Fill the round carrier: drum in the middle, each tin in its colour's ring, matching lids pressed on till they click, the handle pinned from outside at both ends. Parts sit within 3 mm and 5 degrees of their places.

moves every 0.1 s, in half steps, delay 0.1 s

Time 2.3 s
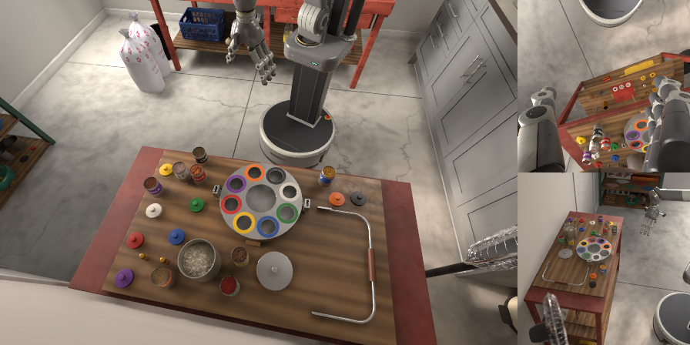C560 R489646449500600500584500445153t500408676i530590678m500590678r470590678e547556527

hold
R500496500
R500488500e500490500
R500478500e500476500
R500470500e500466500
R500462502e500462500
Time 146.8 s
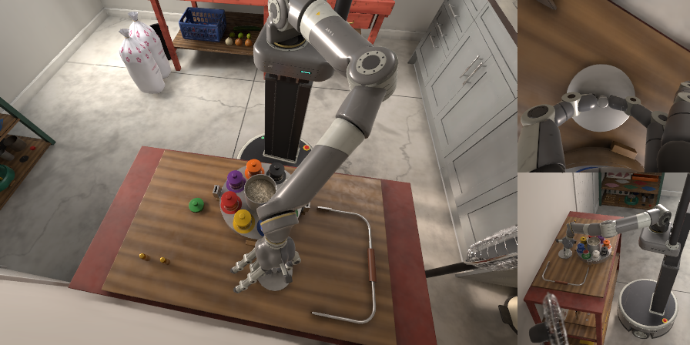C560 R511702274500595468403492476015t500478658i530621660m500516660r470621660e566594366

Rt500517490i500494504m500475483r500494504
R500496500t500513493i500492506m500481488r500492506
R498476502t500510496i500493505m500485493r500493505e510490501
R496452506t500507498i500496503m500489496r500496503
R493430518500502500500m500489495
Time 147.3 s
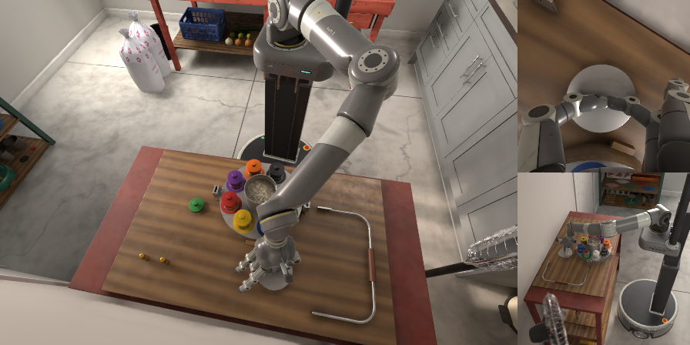C560 R510697275500595468403492476012t500480657i530606672m500515660r470606672e567591367

R488416533502502500500
R483408545504502502500t500508496m500487493e519430521
R479414557504504502500t500510495i500501499m500484491r500501499e521436525
R482428573502504500500t500511494m500482489e526436531
R485444587502504500500t500513493m500479487
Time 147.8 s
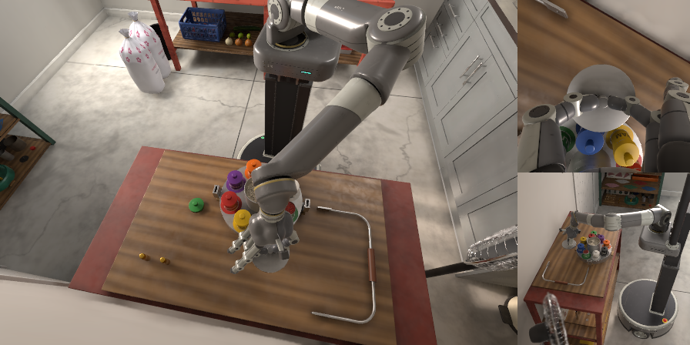C560 R506675289498595468403491479011t500481657i530605672m500515660r470605672e574572374

R485462597502504500500t500514492m500477486
R486476603t500515491m500475484e520448535
R488488605502504500500e520458533
R488494605502504500500e518462531
R488502605502504500500e512468527
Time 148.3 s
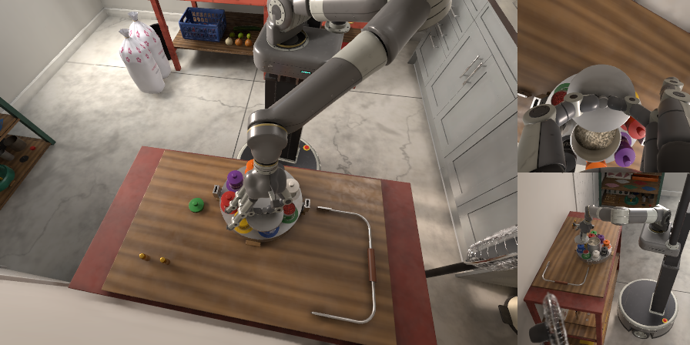C560 R502668317497595468402491483011t500481657i530603673m500515659r470603673e580558384

R490508599e509472524
R492510577502502500500e505484514
R495510552500502500500e502494506
R497508526t500514493m500477486
Rt500510495i500503498m500482490r500503498
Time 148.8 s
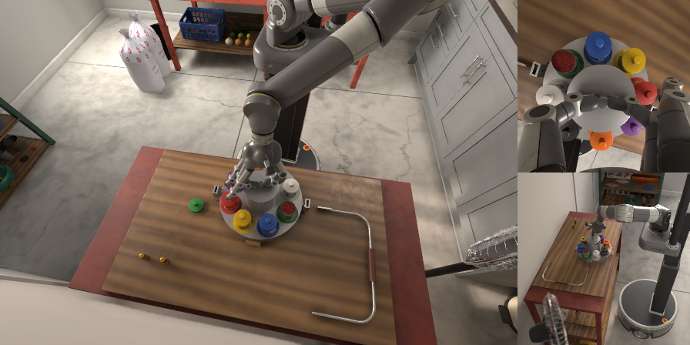C560 R500670335497594467402491485011t500481657i530603673m500515659r470603673e582554387

R500500502t500507497i500502499m500487493r500502499
R500500500502500500500t500506497i500503498m500489494r500503498
Ri500504497r500504497
Ri500504497m500488494r500504497
R500502500
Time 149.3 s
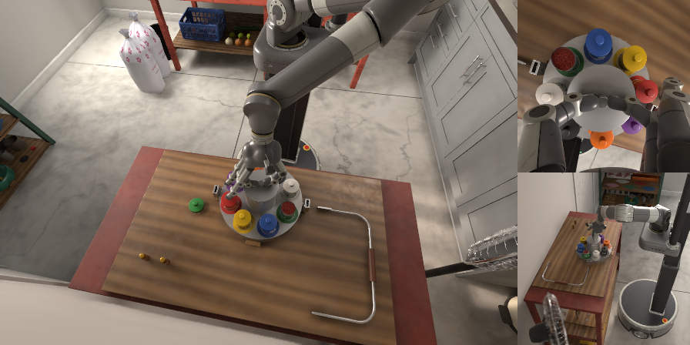C560 R500670335497595468402491485012t500480657i530601674m500515660r470601674e581554387

R498510502
R496518502
R498520500
R500516498
R500520500
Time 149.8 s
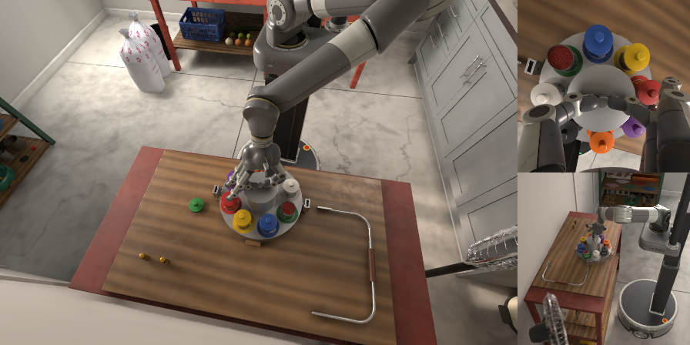C560 R500675335497595468402491485012t500480657i530601674m500515660r470601674e581557385

R500528502
R498532500
R498540500t500508497i500506496m500485493r500506496
R500538502t500509498m500483492
Rt500510499m500480491
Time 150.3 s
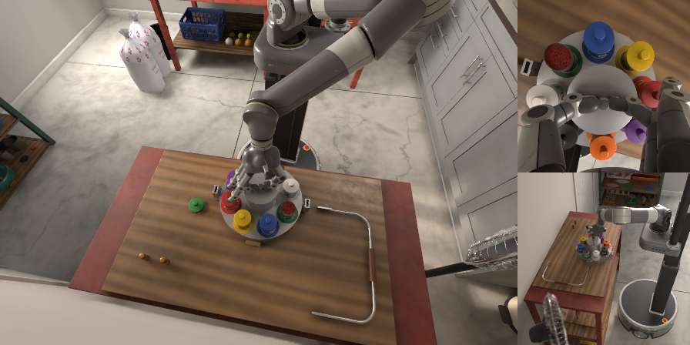C560 R500677335498595468401492485011t500482652i530602674m500516657r470602674e580558383

R498534502t500511499i500506496m500478490r500506496
Rt500513498m500476489
Rt500513498m500475488
R498532502t500510499i500504497m500480492r500504497
R498522502t500503500i500501499m500492498r500501499
R498510502t500499500i500501500m500500501r500501500
R498500502t500498500i500502499m500501500r500502499
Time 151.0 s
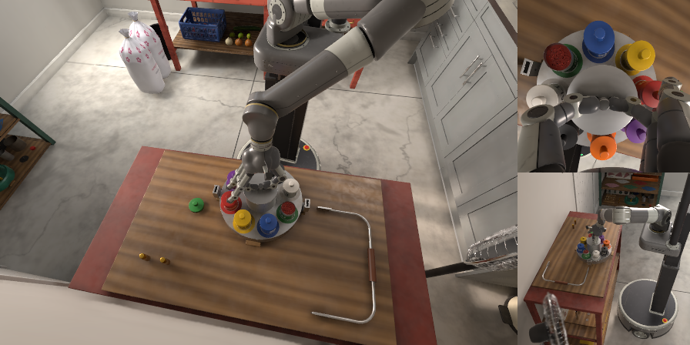C560 R500677335498595469401493485011t500482652i530600675m500516657r470600675e580558384

R500488502t500500499m500499500e506498508
R498472502t500499500m500501500e505484512
R494458500498498500500t500495502i500507495m500506501r500507495e497468514
R472462500498494500500t500492504i500509494m500508502r500509494e474470497
R448472497498488498500t500494504i500515490r500515490e447474475
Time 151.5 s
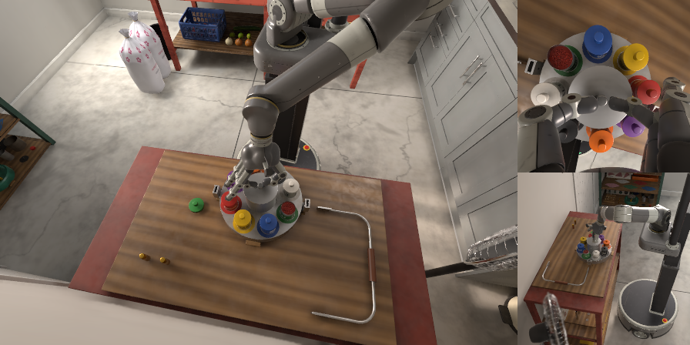C560 R499671335497595468402491484019t500478653i530604673m500520658r470604673e578553385

R424490494498480498500t500496504i500513491m500504502r500513491e415484453
R406508495496474498500i500515488r500515488e390496440
R400526496496474498500i500509493r500509493e378510437
R402536496496474498500i500507494r500507494e376522441
R404540495496474498500e377532449
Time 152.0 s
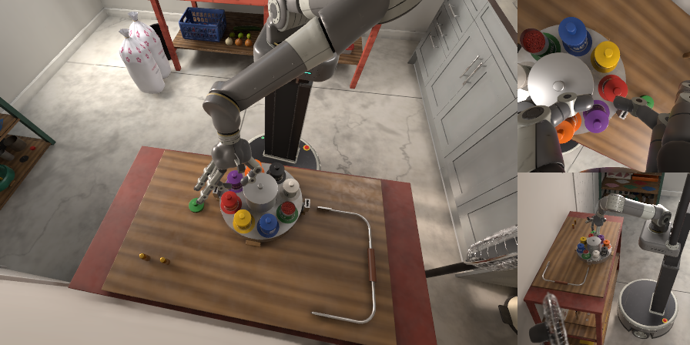C560 R473673333507593465408492461030t500472658i530623659m500525660r470623659e549553370

R406542495496476498500i500502498r500502498e378536461
R408546495494476498500e380544469
R410550495494474498500
R418554495496476498500i500502498r500502498
R428556494496478498500i500503497r500503497
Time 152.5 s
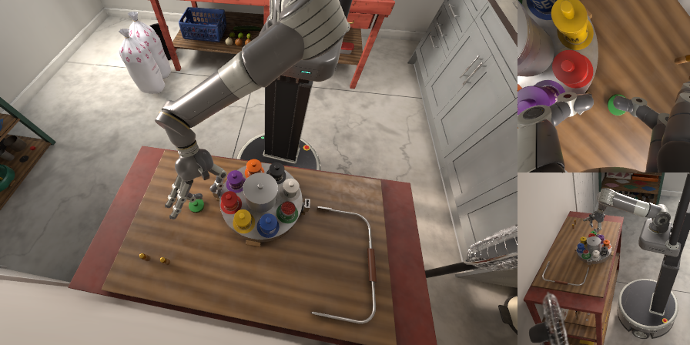C560 R450685332517592464419492441030t500472658i530622659m500525660r470622659e516566362

R450552497496482498500
R472542498498488498500
R490522499
hold
R502500500
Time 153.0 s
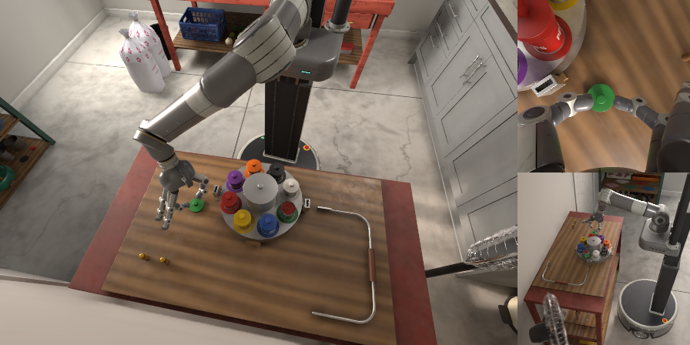C560 R440696331523591466427493432030t500472658i530622659m500525660r470622659e503574362

Re506506498
hold
hold
R500512500t500503500i500502498m500498500r500502498
R500526500500498500500t500503499i500501499m500495498r500501499
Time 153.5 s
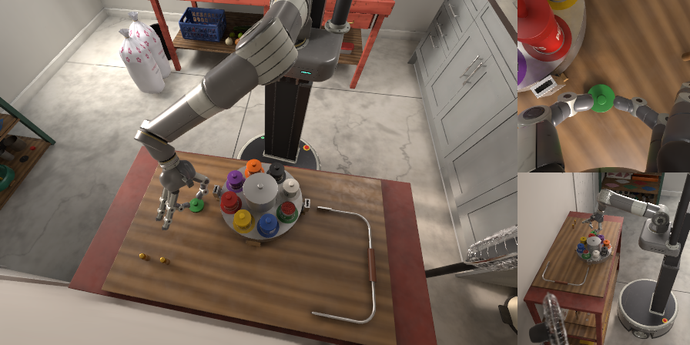C560 R440696331523591465427492432030t500472658i530622659m500525660r470622659e504575361

R500532500t500503500i500503497m500498500r500503497
R502526500t500504499i500502498m500494498r500502498
R500514500498500502500t500501500i500504497m500501501r500504497
Rt500502499i500502498m500495499r500502498
Rt500499500i500504496m500502501r500504496
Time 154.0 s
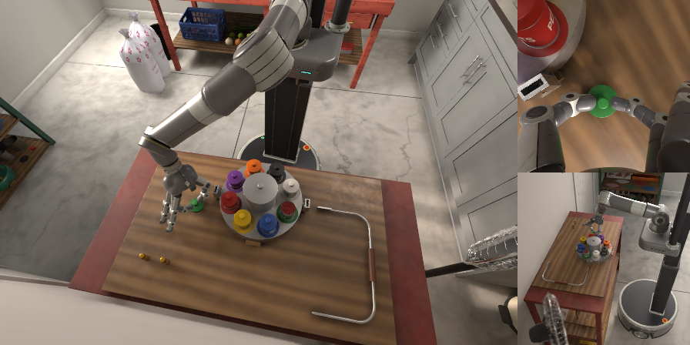C560 R441702331523591465428491431021t500476657i530622659m500521659r470622659e503579361

Rt500503501i500502498m500497501r500502498
Rt500504501m500496501
Rm500496501
Rt500505500m500495500
Rt500502499i500499501m500496498r500499501
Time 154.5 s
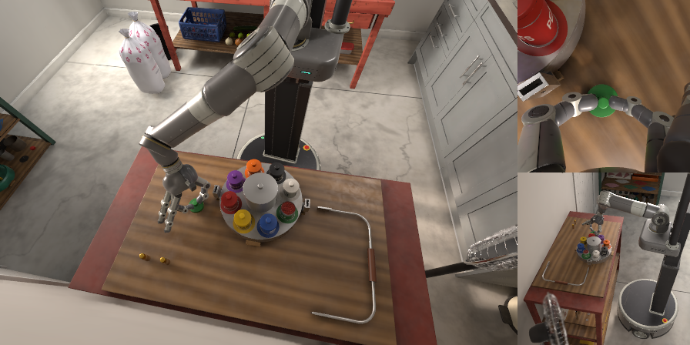C560 R441702331522591465428491431014t500480658i530625657m500517661r470625657e503579361

Rt500508495i500494505m500486492r500494505
Rt500514491i500493506m500477485r500493506
Rt500515491i500492506m500475484r500492506
R502496500t500516491i500492506m500475485r500492506
R504478498i500492506r500492506
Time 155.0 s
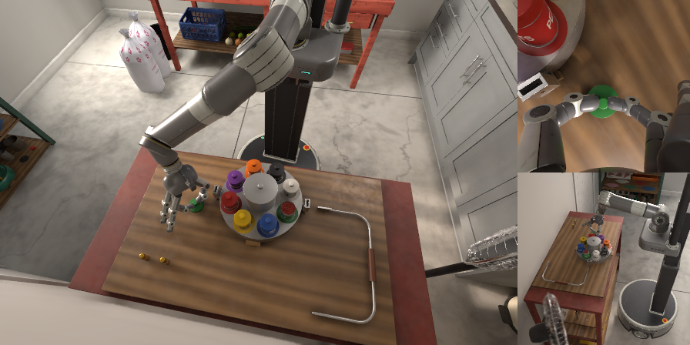C560 R441702331522591465428491431011t500481657i530616664m500515659r470616664e503578361

R510454495500496500500i500492505r500492505e518472501
R527434484500490500500i500492505r500492505
R547426473502484500500i500492505r500492505
R562426466502480500500i500492505r500492505
R572432466500478498500i500492505r500492505
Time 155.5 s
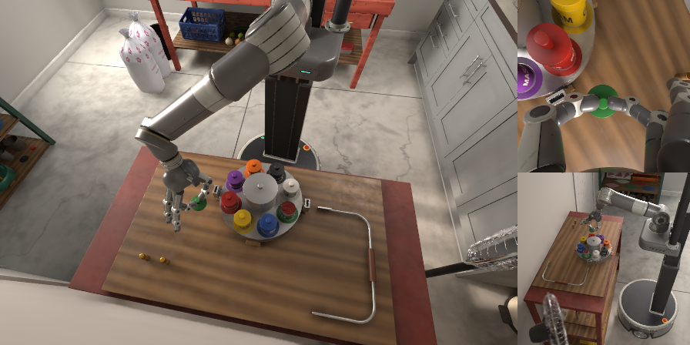C560 R450685326526591468436491424011t500481657i530604672m500515659r470604672e512565362

R580438465500476498500i500492504r500492504e557456511
R586446467502476500500
R595458471502476500500
R597466473502476498500i500497501r500497501
R599476476500476498500e557476515
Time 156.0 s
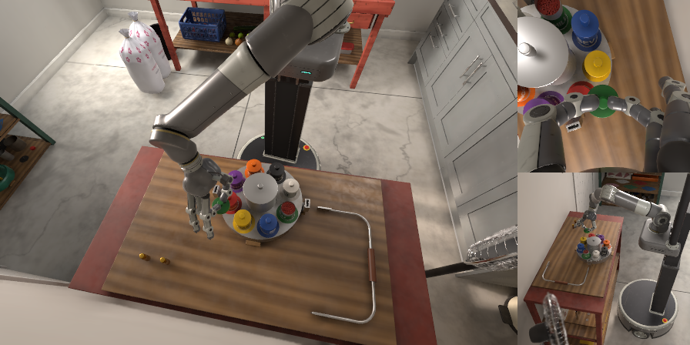C560 R475671317532591475454492412011t500481657i530596676m500515659r470596676e529553367

R603484478500476498500e561482515
R607492482502476500500e557486515
R605496482500476500500e555488515
R604504490500474498500e551492513
R602512500500474498500e547496513
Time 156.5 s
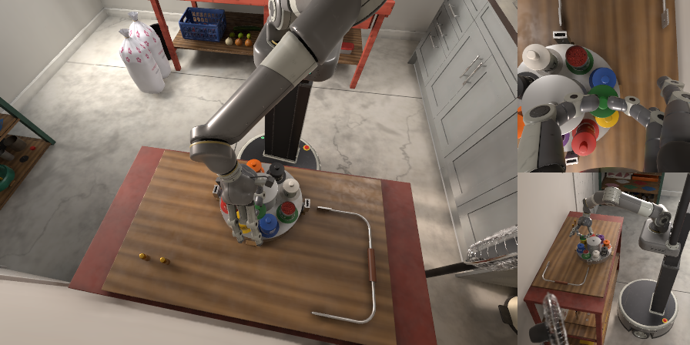C560 R504669313537591483476492403011t500481657i530594676m500515659r470594676e545550371

R593526515500474500500
R582536529500476500500
R558534533500480498500
R534526530502486498500
R515512517
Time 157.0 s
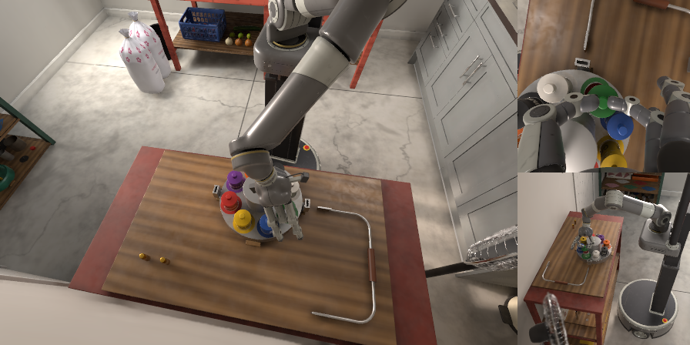C560 R524677320540591491496492400011t500481657i530594676m500515659r470594676e553550373

hold
hold
R500500500
R500502500
R500512502
R498520502
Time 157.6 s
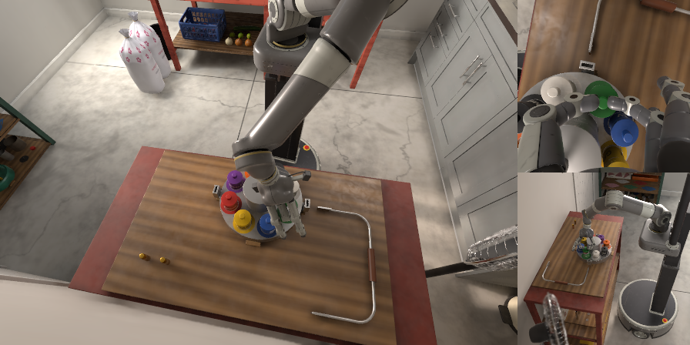C560 R524678321541591492497492400011t500481657i530594676m500515659r470594676e553550373

R498520500e506516494
R498518500
R500522500
R500526500498500500500
R500532500
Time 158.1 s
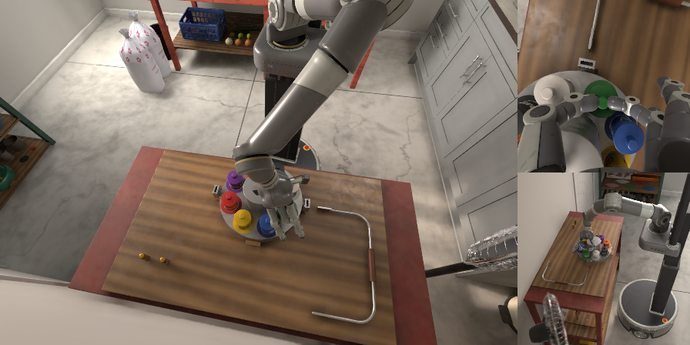C560 R524683321541591492497492400010t500482656i530594676m500515658r470594676e553554371

R500542500
R500540500
hold
Rt500513496
hold
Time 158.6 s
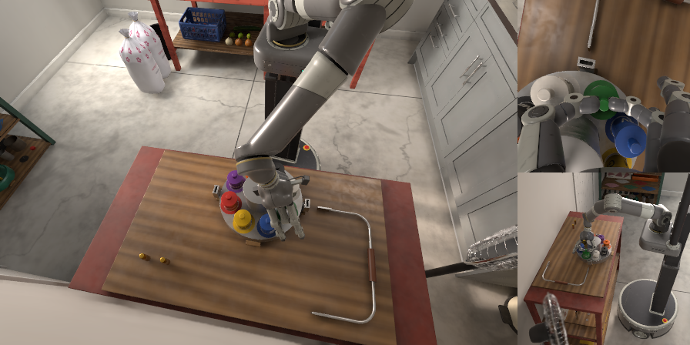C560 R525685321540591491496492400010t500482652i530594676m500515656r470594676e554555371

hold
hold
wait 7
R498522500t500512497m500478491
R498512500t500506499m500489497
R498502502t500500499m500499500
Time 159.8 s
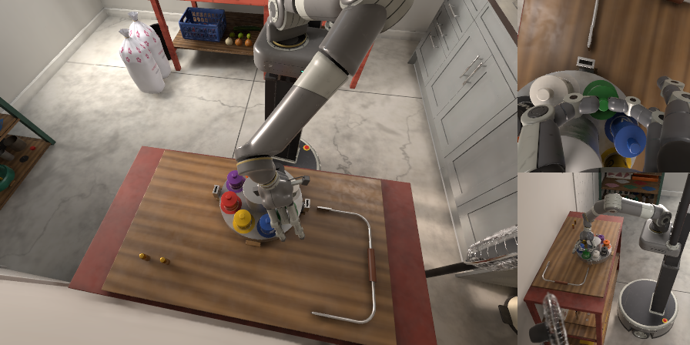C560 R524684321540591491497492400011t500482653i530594676m500515656r470594676e554554371

R498490502t500499499m500501500e502494502
R500472500t500498499
R504456498500498500500
R514456493502490502500
R527464484502484504500m500499499
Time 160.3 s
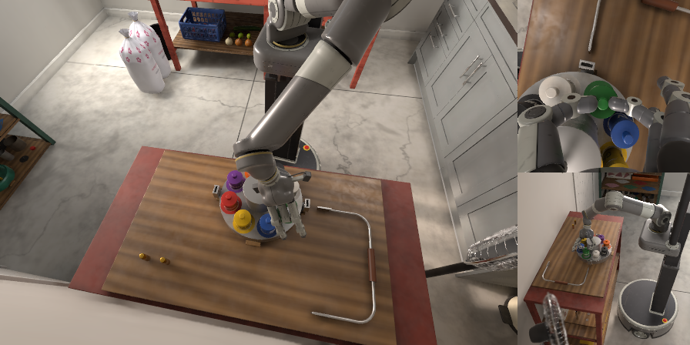C560 R526676320540591493500492400015t500479653i530594676m500517657r470594676e555549374

R539478476502478506500t500499501i500513494m500503501r500513494
R545488473502474508500t500498503i500520489m500504502r500520489
R537496478502478508500t500497504i500523486m500505503r500520488e526514503
R527500482500484504500r500515489e520514501
R514500491500492502500t500498502i500511491r500512491
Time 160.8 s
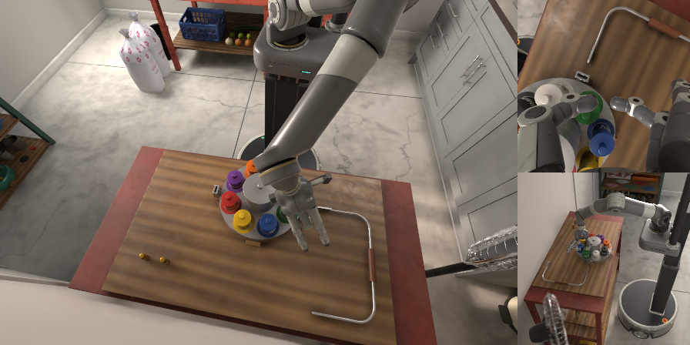C560 R535673314535594502520494402021t500477656i530617664m500521659r470615665e561550376

Ri500507494m500501501r500509493
Rt500499501m500501501
Ri500503497r500502498
hold
hold
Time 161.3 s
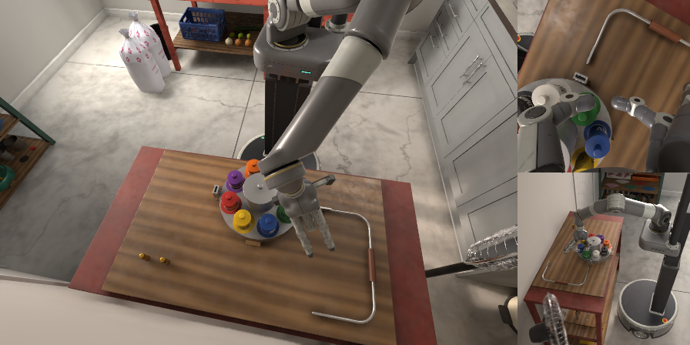C560 R536673314535594502521495402024t500475658i530624657m500522660r470622659e561550376

Rt500498503i500499501m500503503r500501499
Rt500484514i500491507m500517513r500494504
Rt500462521i500479515m500542520r500486510
Rt500445517i500472518m500556516r500476515
Rt500447506i500475514m500550505r500482510
Rt500468499i500484508r500491504
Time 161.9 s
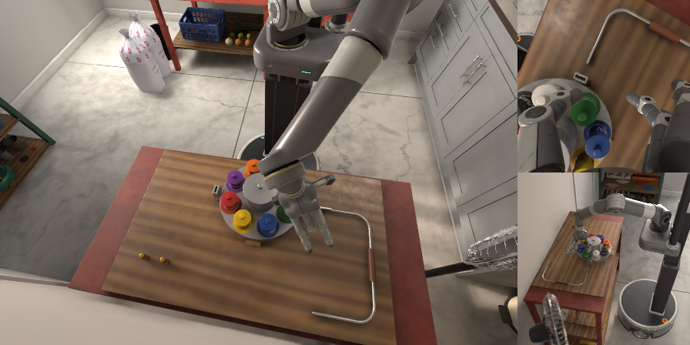C560 R536673314535594502521495402114t500433680i530602673m500570682r470599675e561550376

Rt500483496m500513497r500500499
Rr500504497
Rr500506496
R508502496500494502500t500506499i500491501m500492500r500493498
R519506487500486504500t500511499i500487500m500488499r500489497
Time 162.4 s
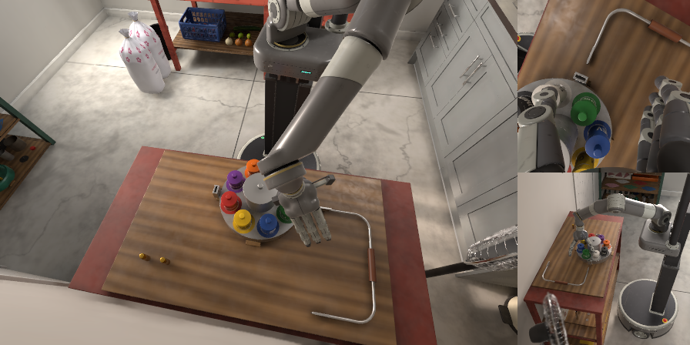C560 R536673314534594502521495402153t500409676i530591678m500590678r470589681e561551376

R535512476498478506500t500511499i500488500m500489499
R546516469498472508500t500509499i500490499m500490499r500496497
R554516465499468510500t500507500i500489500m500488500r500491499
R554516465497466510500t500507500i500489500m500488500r500488500e530534498
R556516465494466508500t500507500i500488500m500488500r500488500e530534500
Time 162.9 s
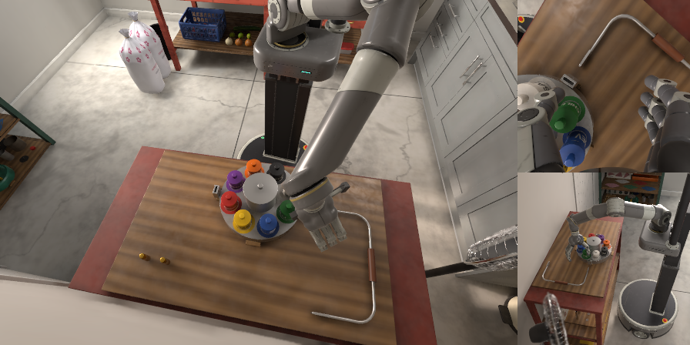C560 R549677306525596510549496413121t500425676i530569678m500568678r470571678e567558375

R556516465494468508500t500507500i500488500m500488500r500488500
R554516465494466508500t500507500i500488500m500488500r500488500
R554518465492466508500t500508500i500488500m500488500r500488500
R554518465492468508500t500509500i500488500m500488500r500488500
R554516465492468508500t500510500i500488500m500488500r500488500e520540499
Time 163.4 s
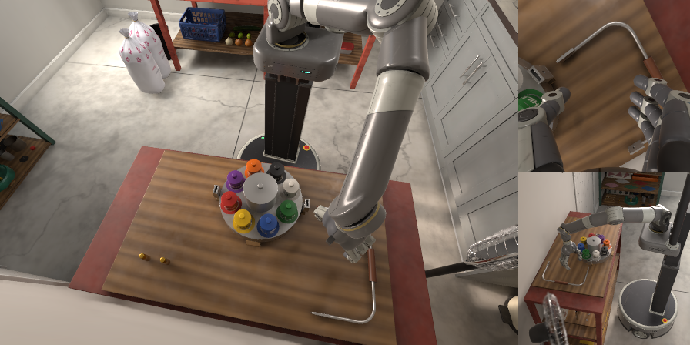C560 R563682297514598511572497431096t500433676i530553678m500553678r470555678e572568374

R556516465490466507500t500510499i500488500m500488500r500488500e520540499
R556518467490466507500t500511499i500488500m500488500r500488500e516538497
R554518467490466507500t500511500i500488500m500488500r500488500e514538499
R554518465490466505500t500511500i500488500m500488500r500488500
R552520465490468505500t500512500i500495500m500495500r500490500
